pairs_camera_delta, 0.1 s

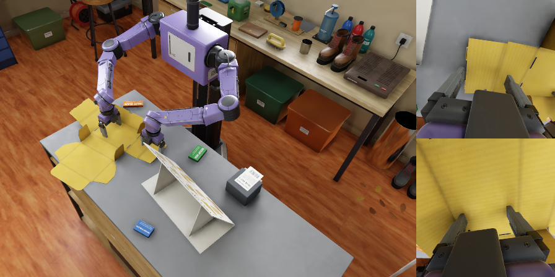R -499 -51 1648, -6 66 75, -51 62 -59, 92. L -274 45 1563, -16 61 78, -85 -49 20, 93. Base. Camera 2065, 6 -66 -75

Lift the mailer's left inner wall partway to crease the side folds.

R: position x=-1 y=+9 z=+11 rotation rx=+0.0 ry=-0.3 rz=-0.4 grip=+1 | L: position x=-7 y=+4 z=+8 rotation rx=+0.9 ry=-0.8 rz=+0.8 | base forward=+0 left=+0 turn_left=+0.0
